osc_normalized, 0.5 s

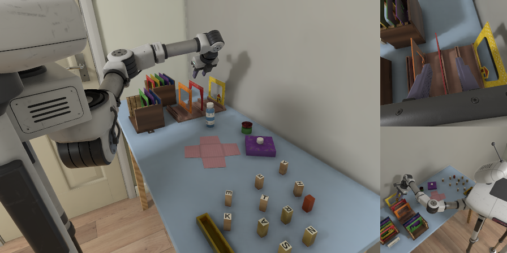R 857 301 196, 20 64 -75, 97 -25 5, 41. Base. Camera 150 -480 491, 55 68 -48, 76 -65 -5

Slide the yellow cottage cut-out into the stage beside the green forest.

[0.486, -0.142, -0.016, 0.027, -0.025, 0.000, 0.26, 0.000, 0.000, 0.000]
